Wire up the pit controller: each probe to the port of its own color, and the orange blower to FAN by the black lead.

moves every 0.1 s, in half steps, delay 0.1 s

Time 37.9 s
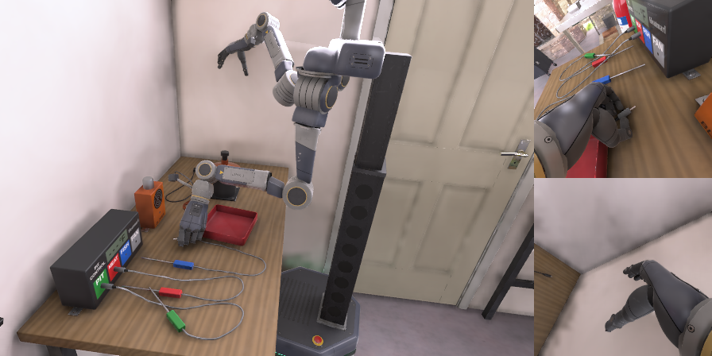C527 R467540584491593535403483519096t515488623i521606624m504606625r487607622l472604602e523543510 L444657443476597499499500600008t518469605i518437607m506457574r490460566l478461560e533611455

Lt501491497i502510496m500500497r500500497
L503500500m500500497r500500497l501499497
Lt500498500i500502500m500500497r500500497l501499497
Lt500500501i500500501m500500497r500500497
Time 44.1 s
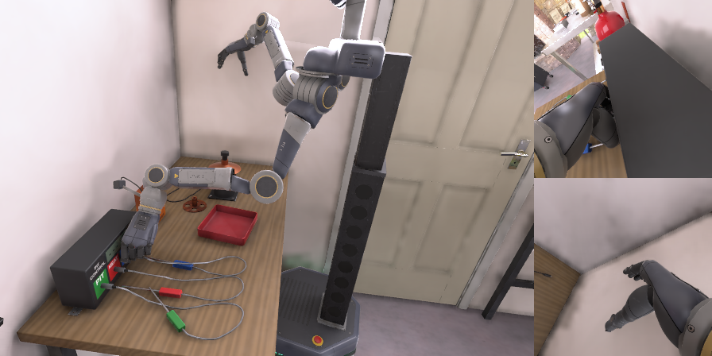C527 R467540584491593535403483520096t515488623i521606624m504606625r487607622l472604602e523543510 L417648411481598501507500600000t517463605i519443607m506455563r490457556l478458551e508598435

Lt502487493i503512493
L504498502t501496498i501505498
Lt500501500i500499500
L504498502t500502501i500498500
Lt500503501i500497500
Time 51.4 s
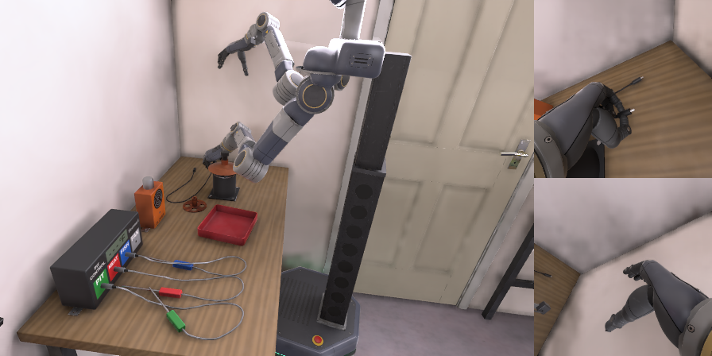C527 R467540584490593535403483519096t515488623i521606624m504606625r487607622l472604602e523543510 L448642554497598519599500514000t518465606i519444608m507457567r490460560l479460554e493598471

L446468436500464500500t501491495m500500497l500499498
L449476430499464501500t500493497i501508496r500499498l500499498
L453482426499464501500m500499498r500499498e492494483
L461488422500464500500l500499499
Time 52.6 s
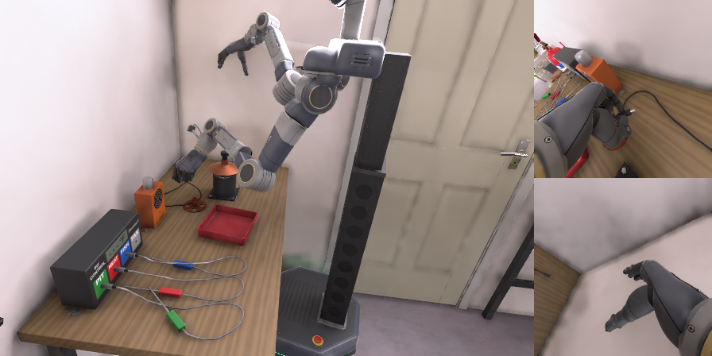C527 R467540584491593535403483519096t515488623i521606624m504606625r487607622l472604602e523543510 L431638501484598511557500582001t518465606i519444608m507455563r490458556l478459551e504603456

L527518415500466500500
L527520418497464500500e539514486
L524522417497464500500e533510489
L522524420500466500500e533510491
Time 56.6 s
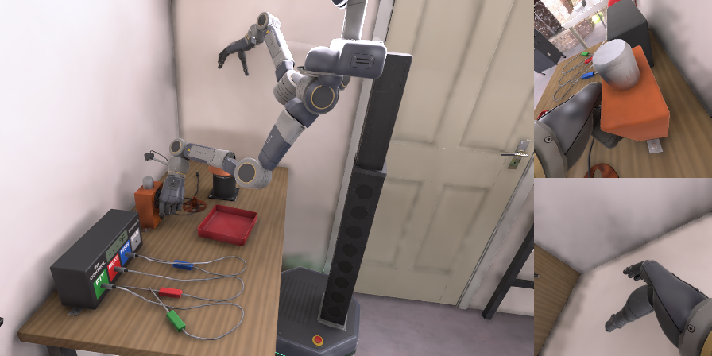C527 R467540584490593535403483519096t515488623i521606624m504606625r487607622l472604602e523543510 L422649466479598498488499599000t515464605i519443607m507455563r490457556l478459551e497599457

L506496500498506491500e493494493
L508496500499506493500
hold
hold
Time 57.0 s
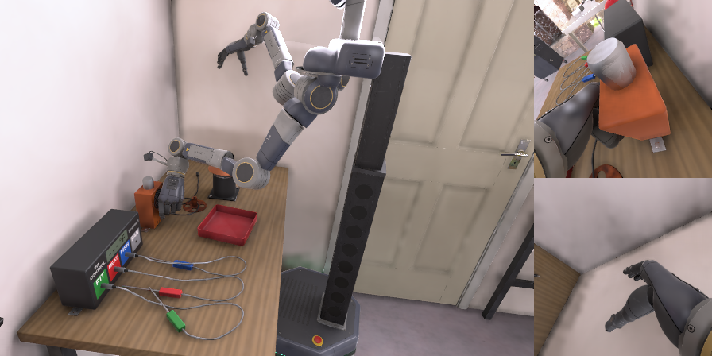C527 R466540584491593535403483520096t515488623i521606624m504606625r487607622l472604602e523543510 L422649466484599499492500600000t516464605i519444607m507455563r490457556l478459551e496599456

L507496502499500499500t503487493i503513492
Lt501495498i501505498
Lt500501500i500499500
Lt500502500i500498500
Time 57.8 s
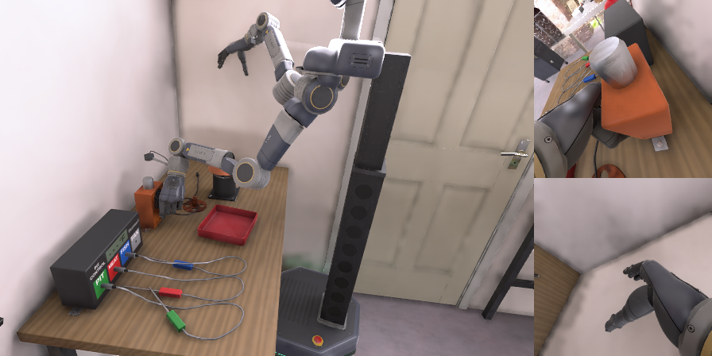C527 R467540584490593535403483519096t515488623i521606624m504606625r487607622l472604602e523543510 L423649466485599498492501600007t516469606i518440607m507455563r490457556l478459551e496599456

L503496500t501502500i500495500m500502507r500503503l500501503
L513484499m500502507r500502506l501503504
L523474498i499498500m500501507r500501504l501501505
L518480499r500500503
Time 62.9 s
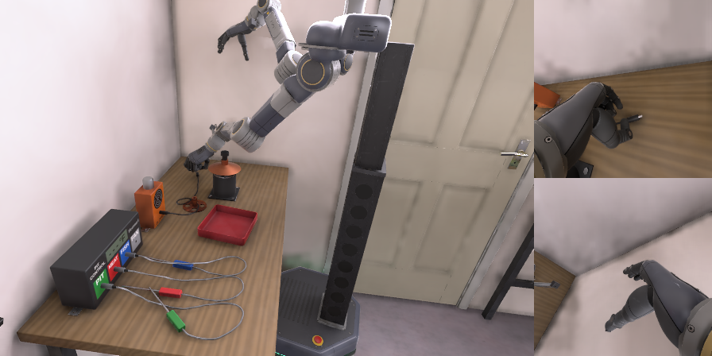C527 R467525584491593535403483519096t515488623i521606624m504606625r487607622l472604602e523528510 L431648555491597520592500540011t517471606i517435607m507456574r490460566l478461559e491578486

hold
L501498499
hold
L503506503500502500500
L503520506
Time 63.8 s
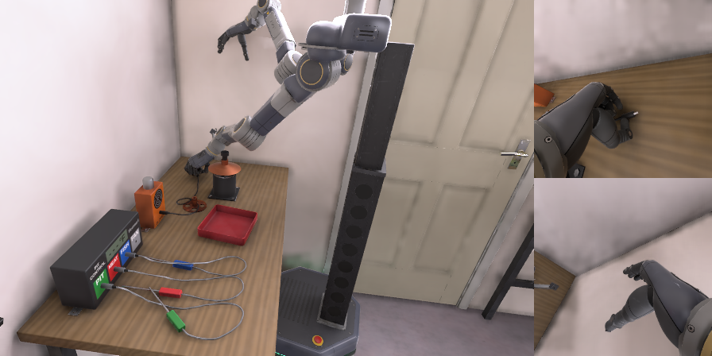C527 R467525584491593535403483519096t515488623i521606624m504606625r487607622l472604602e523528510 L431655557491598520592500539011t517471606i517435607m507456574r490460566l478461559e492577491

L501510501t500499500i500501500m500500501r500499500l501500500
Lt501496499i501504499m500500499r500500498l500500499
Lt500501501i500501500m499500501r500500501l500500501
Lt500498500i500503499m500500498r500500499l500500499
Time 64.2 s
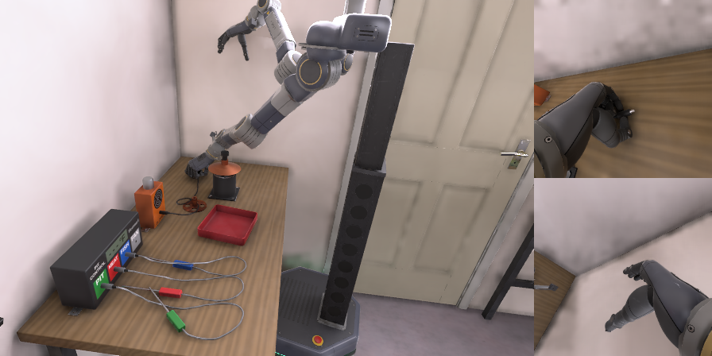C527 R467525584490593535403483519096t515488623i521606624m504606625r487607622l472604602e523528510 L431657558491597520592500539006t518468605i518438607m507456573r490460565l479461559e493577492

Lt499502501i499498501m500500501r500500501l500500501
Lt500502502
Lt500497501i500503501
L503502497
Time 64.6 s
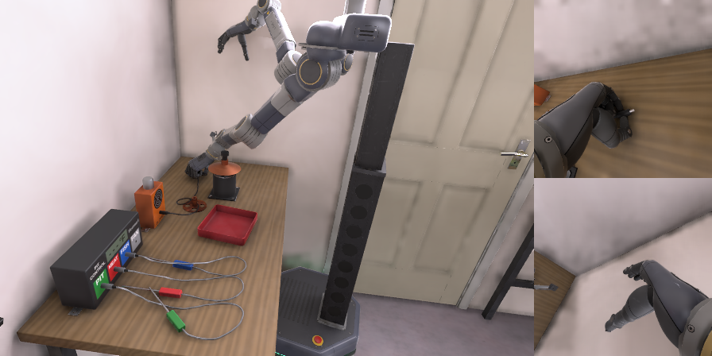C527 R467525584491593535403483519096t515488623i521606624m504606625r487607622l472604602e523528510 L431657558491597520592500539006t518468606i518437607m506456574r490460566l478461559e493577492

Li501505500
Lt500497500i501505500
Lt500498499i501503499
Lt501491495i502509495m500500497r500500498l501500498
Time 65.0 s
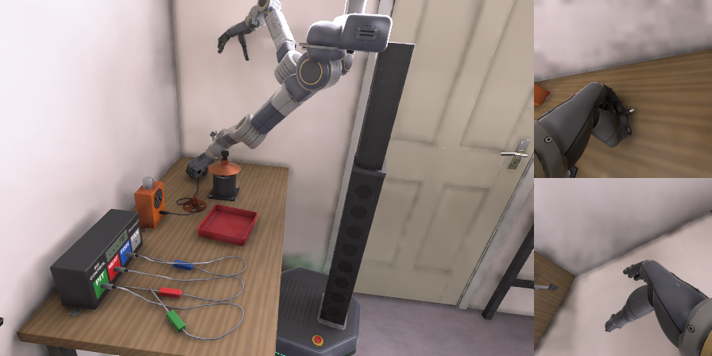C527 R467525584490593535403483519096t515488623i521606624m504606625r487607622l472604602e523528510 L431657557491597521592500539001t518465606i519442608m506456574r490460566l478461559e493577492

L501504499t502484490i503514490r500500497
Lt502483490i503515490m500500497l501500497
Lt502483491i503516491m500500497r500500497
Lm500500497r500500497l501500498
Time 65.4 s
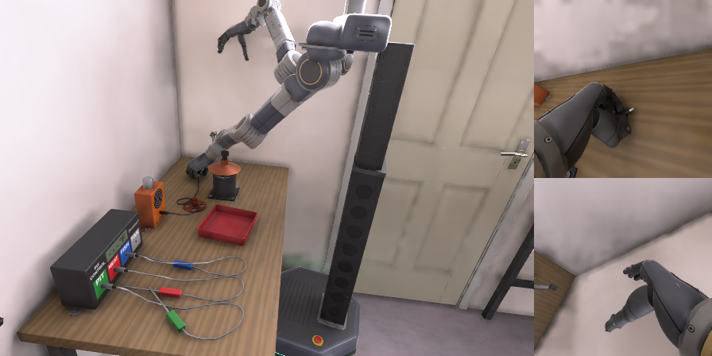C527 R467525584491593535403483519096t515488623i521606624m504606625r487607622l472604602e523528510 L431657557491597520592500539000t518464605i519443606m507456571r490460563l479461557e493577492

Lm500500497l500500498
Lm500500497r500500497l500500498
hold
L503488494t502483490m500500497r500499497l500499498
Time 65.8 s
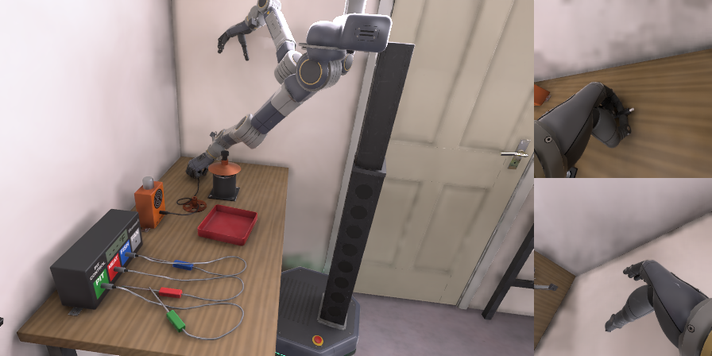C527 R467525584490593535403483519096t515488623i521606624m504606625r487607622l472604602e523528510 L431657557491597520592500539000t518464605i519443607m507456567r490460560l479461554e493577492

L502466487500496500500
L498442474501490501500t501487493i502512493m500500497r500499498l500499498
L496424455500484500500t501491496i502508496r500499498l500499498e488508446
L494426435500480500500m500499498e491508440
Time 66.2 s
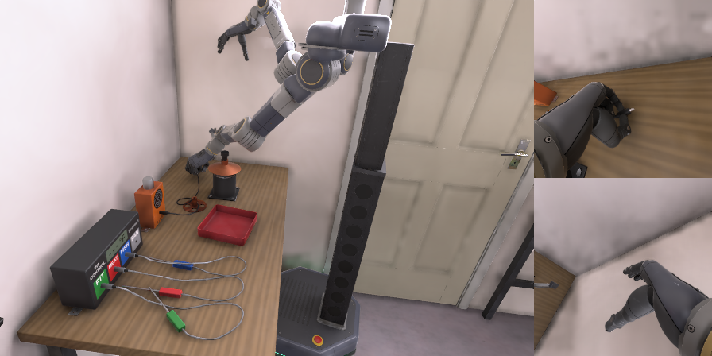C527 R467525584491593535403483519096t515488623i521606624m504606625r487607622l472604602e523528510 L431648553490597520590500544000t518464606i522443607m507456564r490459557l478459552e491579483

R504498499 L490440419500478500500t502489494i498510494r499499499l500499499e500512438
L492456406500478500500t502487493i500512493r499498499e511516438
L497470399500476500500t502485491i502513492e522520439
L507480398500476500500t502483490i503515491e533524442
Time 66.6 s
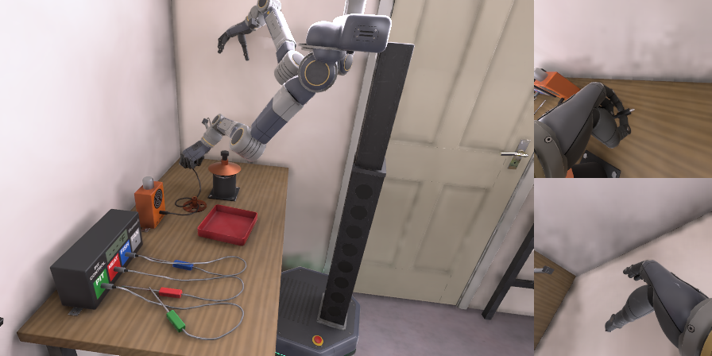C527 R467525584491593535403483519096t515488623i521606624m504606625r487607622l472604602e523528510 L428636534487597519581500558000t518464606i520443607m507455562r490458556l478458551e494583468

L520490397499478499500t503483489i502516489e545528445
L529496399497478500500i503516490e556530451
L538500402499478501500e567530457
L542502404500478500500
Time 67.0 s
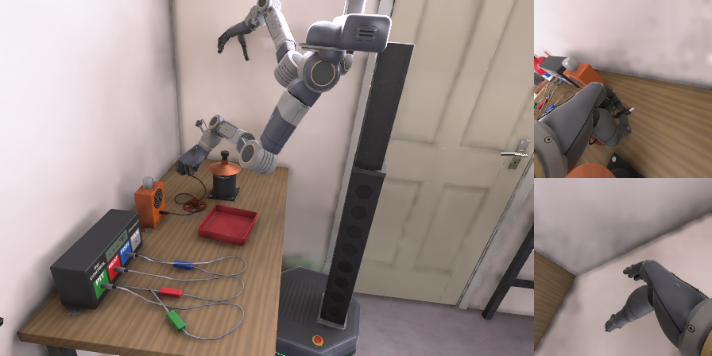C527 R467525584491593535403483519096t515488623i521606624m504606625r487607622l472604602e523528510 L433634512484597516570500571000t519464605i519443607m507455562r490457556l478458551e507590456

L539506404500476500500
L535508402497476500500
L528508401497478500500
L517510397500478500500e575514513
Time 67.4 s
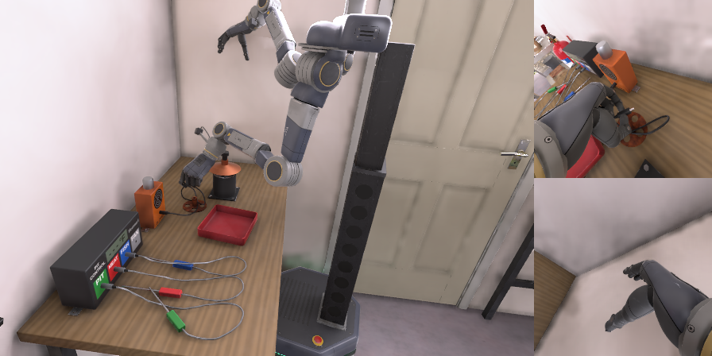C527 R467525584491593535403483519096t515488623i521606624m504606625r487607622l472604602e523528510 L440636490481597513557500582000t519463605i519443607m507455562r490457556l478458551e528596455

L508510397500476500500
L501510395497476500500
L495512398497478500500t501487493i502512493
L490514398500478500500t500492496i501508496r500499499
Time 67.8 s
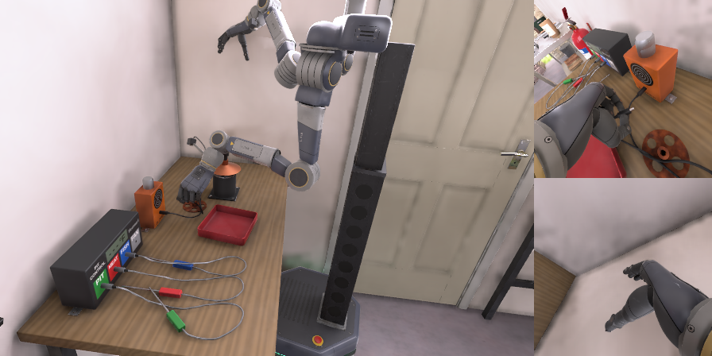C527 R467525584491593535403483519096t515488623i521606624m504606625r487607622l472604602e523528510 L441638467479597509541500591000t519463605i519443607m507455562r490457556l478458551e537597459

L487512398500476500500t500493497i501507497
L484512397499476501500e475492461
L483514399499478501500
L482516404500478500500
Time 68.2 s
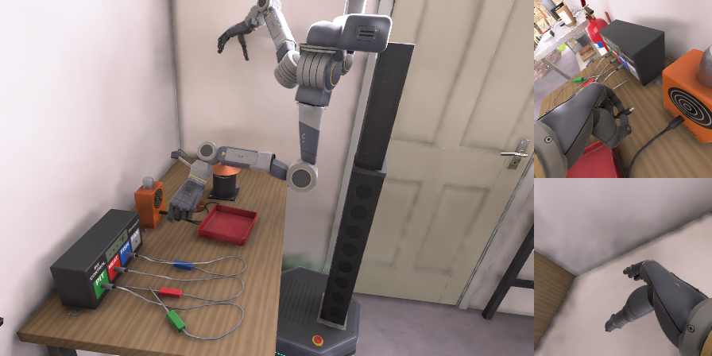C527 R467525584491593535403483519096t515488623i521606624m504606625r487607622l472604602e523528510 L437642444478597506525500597000t519464606i518443608m507455562r490456555l478458551e533596452

L482518413500478500500
L486520429500484500500t501490495i502509495r500500501
L489520453500490500500t501489493i502510493
L493514474499494501500t501490494i502510494
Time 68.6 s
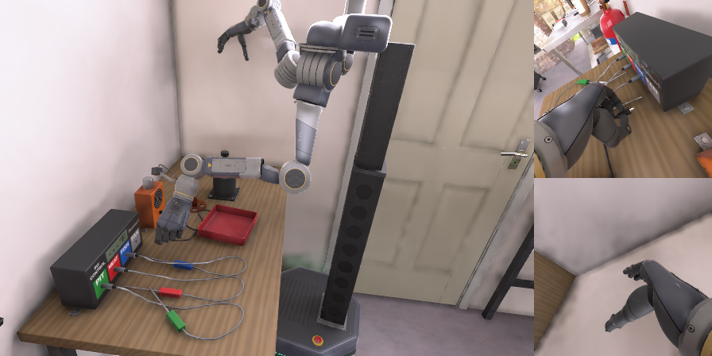C527 R467525584491593535403483519096t515488623i521606624m504606625r487607622l472604602e523528510 L433647426478597503511499599000t519464606i519443608m507455562r490456556l478458551e526593446

Lt501492496i502508496
L503498500t500493497i501507497
Li501507496
hold
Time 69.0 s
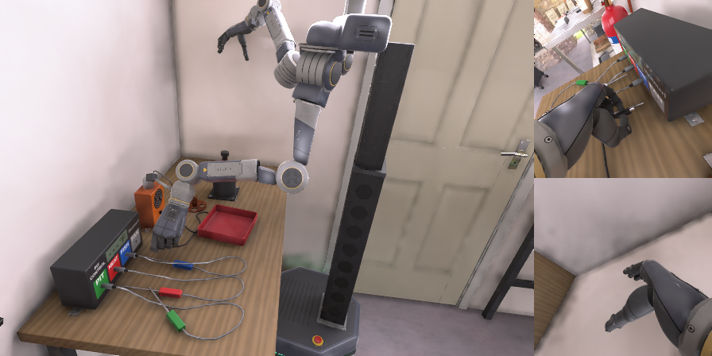C527 R467525584491593535403483519096t515488623i521606624m504606625r487607622l472604602e523528510 L432648423477597502509500600000t519464606i519443608m507455562r490456556l478458551e526593445

hold
hold
L503498503
hold
hold
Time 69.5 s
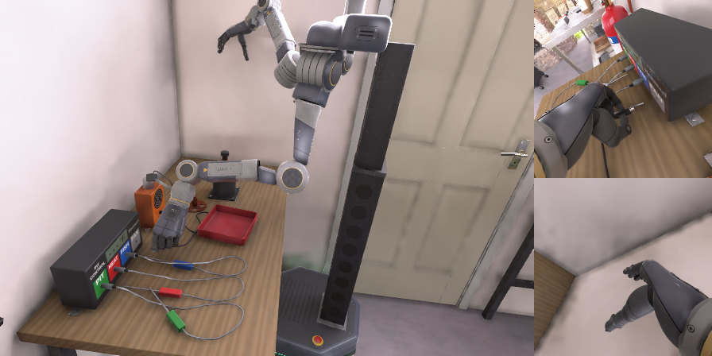C527 R467525584491593535403483519096t515488623i521606624m504606625r487607622l472604602e523528510 L432648423477597502509500600000t518464606i518443608m507455562r490456556l478458551e526593445

hold
L491498502
L481498504500500497500
L479498503500498497500
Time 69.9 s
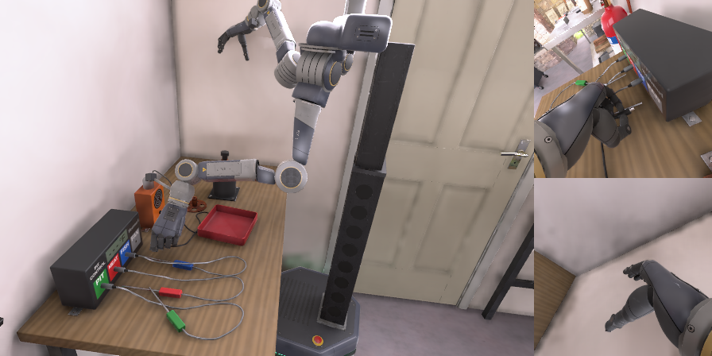C527 R467525584490593535403483519096t515488623i521606624m504606625r487607622l472604602e523528510 L430648424478598502509500600000t518464606i518443608m507455562r490456556l478458551e523592444

L479496503500498497500e464484482
L479496503500498497500
L479496503
L480496505499500499500
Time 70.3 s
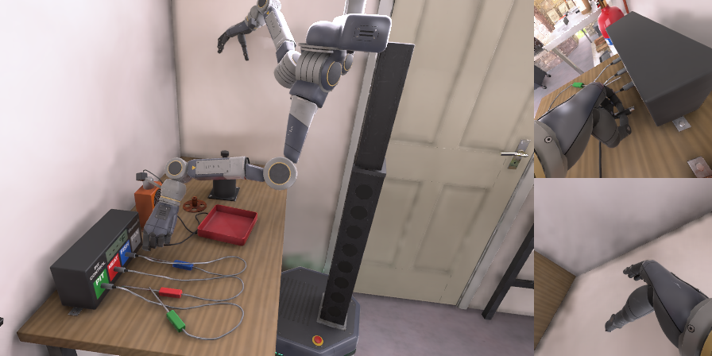C527 R467525584491593535403483519096t515488623i521606624m504606625r487607622l472604602e523528510 L425648424480598502508500600000t518464606i518443608m507455562r490456556l478458551e516589441

L480496505500500497500
L486496502
L490498501500498500500
L494498503
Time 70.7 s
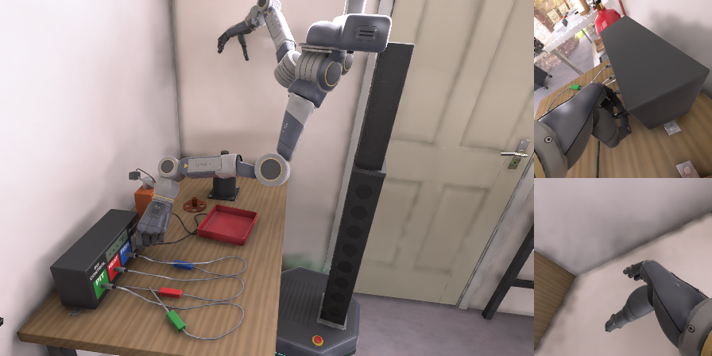C527 R467525584491593535403483519096t515488623i521606624m504606625r487607622l472604602e523528510 L421648425481598502507500600000t518464606i518443608m507455562r490456556l478458551e510587441

L494498503499496501500
L491498502498494504500
L487496504501494507500
L486496505503494506500t502491495i502509495
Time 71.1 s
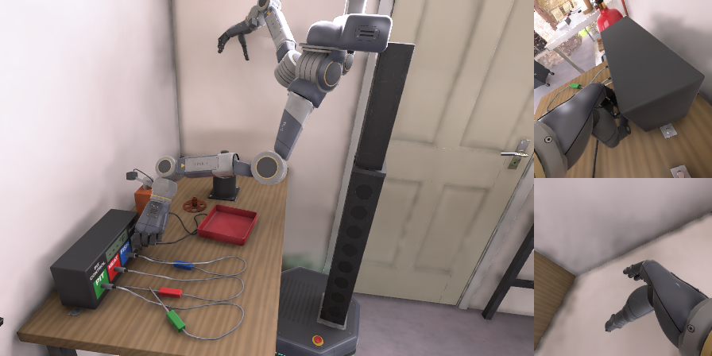C527 R467525584490593535403483519096t515488623i521606624m504606625r487607622l472604602e523528510 L419648425479598501503500600000t517464606i518443608m507455562r490456556l478458551e508586441

L481496506500494503500t502489494i502511493
L479496506499494501500t503487493i503512492
L479496506499494501500t503486492i503514491
Lt504484491i503515490
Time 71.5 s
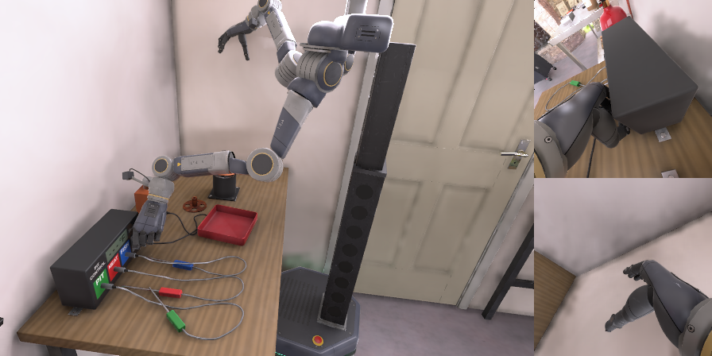C527 R467525584490593535403483519096t515488623i521606624m504606625r487607622l472604602e523528510 L418648425479598499497500600000t515463605i518443607m507455562r490456556l478458551e504584442

Lt504484491i503516490
L486494505501502501500i503516490
hold
hold
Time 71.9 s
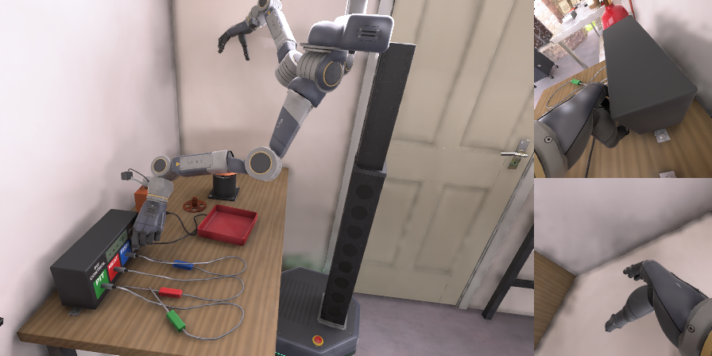C527 R467525584490593535403483519096t515488623i521606624m504606625r487607622l472604602e523528510 L417648425479598500496499600000t515463605i519443607m507455562r490456556l478458551e504584442

L494496503500508500500
L500496500500514497500
L504496502499516496500
L506496500499512496500
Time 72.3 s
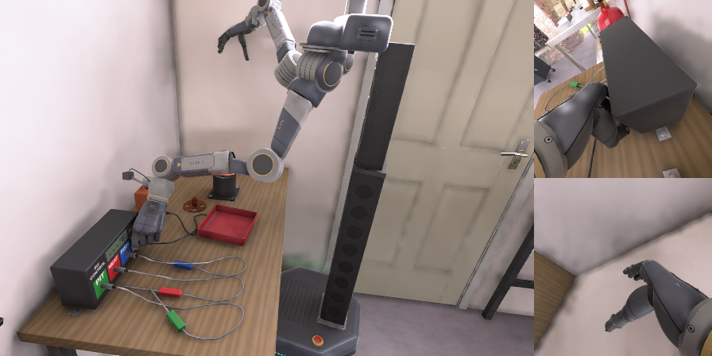C527 R467525584491593535403483520096t515488623i521606624m504606625r487607622l472604602e523528510 L418648425480598501504500600000t517463605i519443607m507455562r490456556l478458551e506585441

L506496500499508499500
L504496502
hold
hold
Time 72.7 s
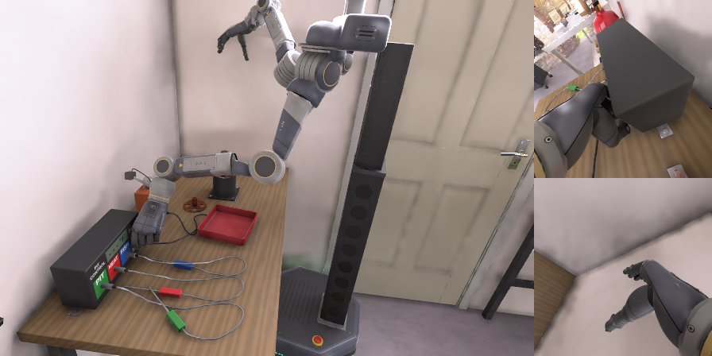C527 R467525584491593535403483519096t515488623i521606624m504606625r487607622l472604602e523528510 L418648425481598501507500600000t517463605i519443607m507455562r490456556l478458551e508586441

Lt502487493i502513493
Lt500496498i500505498
Lt500501500i500499500
Lt500502500i500498499
Lt500503501i500497500
Lt500503501i500498500
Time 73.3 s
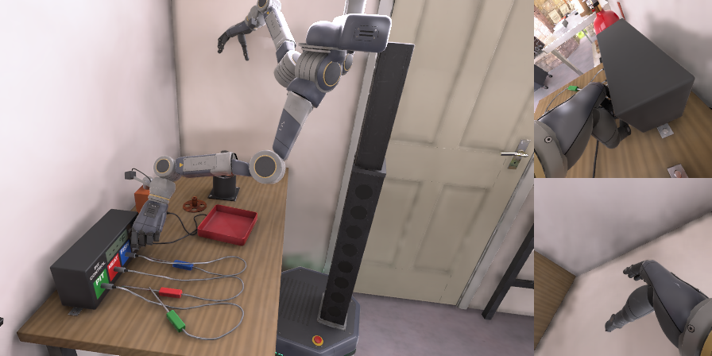C527 R467525584491593535403483519096t515488623i521606624m504606625r487607622l472604602e523528510 L418648425481598501507500600003t518466606i519440607m507455562r490456556l478458551e508586441

Li500498500
Lt500501499i500498500m500501503r500502502l500501502
L504494502t500503500i499496500m500502507r500501503l500501503
L511480500t500503500i499496500m500501509r500502506l501502506
L518466499t500503500m500501507r500500504l501501504e515504489
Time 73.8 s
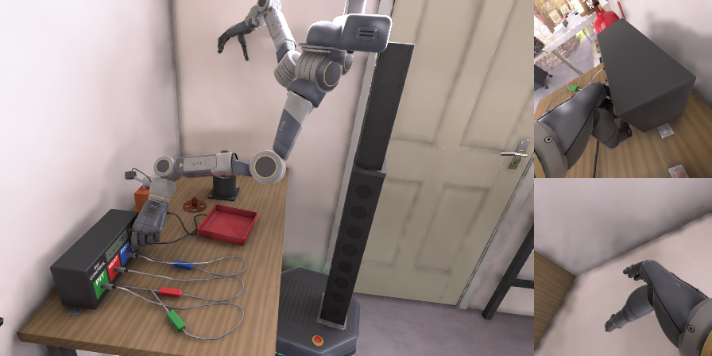C527 R467525584491593535403483519096t515488623i521606624m504606625r487607622l472604602e523528510 L419647425481598501507500600008t517469606i518436607m507457567r490458558l478459553e509586441

L535450497m500500505r500500504l500500503
L551438496t500501500r500500502l500500502
L561438495r500500502
L565442494r500500502l501500502
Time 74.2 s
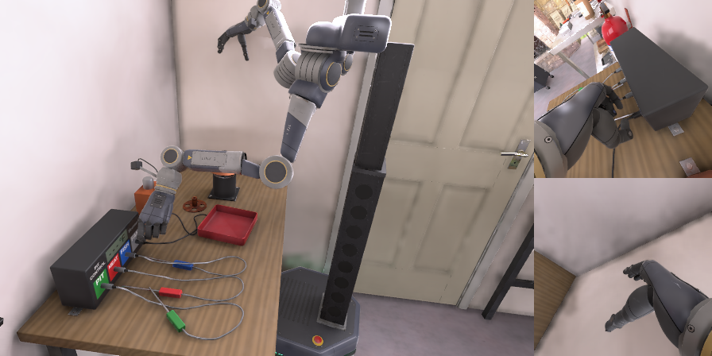C527 R467525584491593535403483519096t515488623i521606624m504606625r487607622l472604602e523528510 L427636424481598501507500600011t518472606i518434607m507457573r490458563l478460557e519590441

L562450497
L555460498r500501501l501500501
L543472496l500501501e528508510
L528480498r500501501e517502503
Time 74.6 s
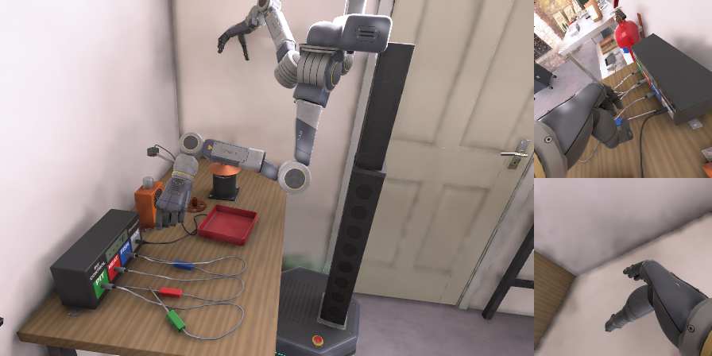C527 R467525584491593535403483519096t515488623i521606624m504606625r487607622l472604602e523528510 L440626423481598501507500600011t518472606i518434607m507457574r490459565l479460559e529594445

L516488499r500501501e506500503
hold
hold
hold
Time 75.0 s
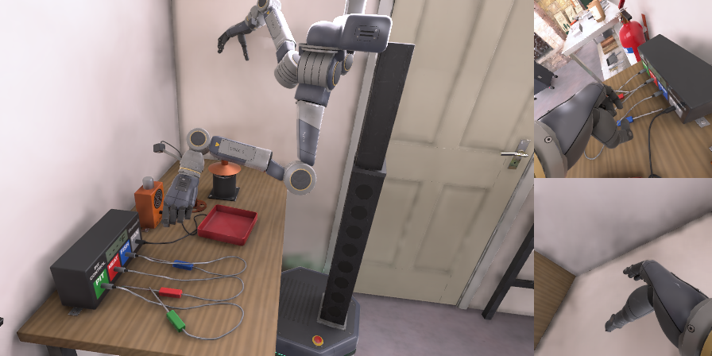C527 R467525584491593535403483519096t515488623i521606624m504606625r487607622l472604602e523528510 L442624423481598501507500600011t518472606i518434607m507457574r490460566l478461560e530594445

hold
hold
hold
hold
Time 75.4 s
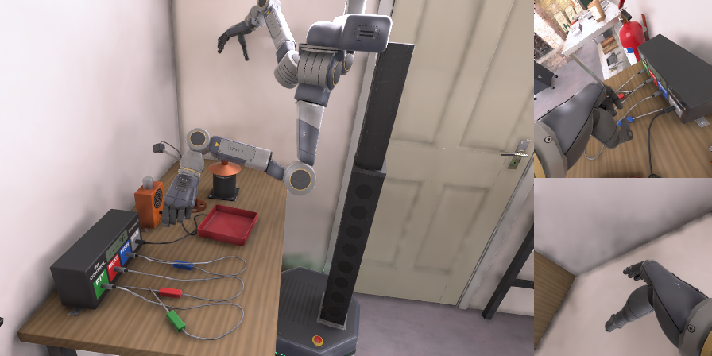C527 R467525584491593535403483519096t515488623i521606624m504606625r487607622l472604602e523528510 L442624423481598501507500600011t518472606i518434607m507457574r490460566l478461560e530594445

hold
hold
hold
hold
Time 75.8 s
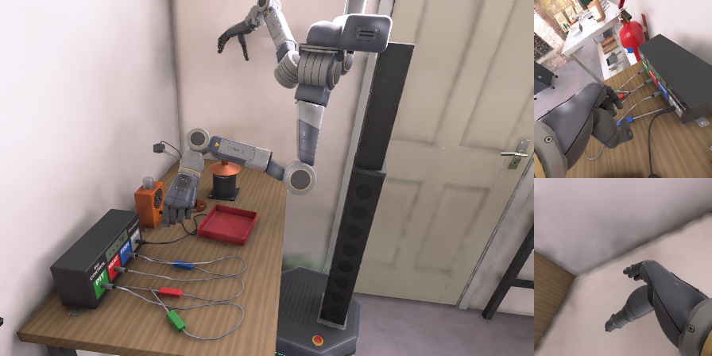C527 R467525584491593535403483519096t515488623i521606624m504606625r487607622l472604602e523528510 L442624423481598501507500600011t518472606i518434607m507457574r490460566l478461560e530594445

done
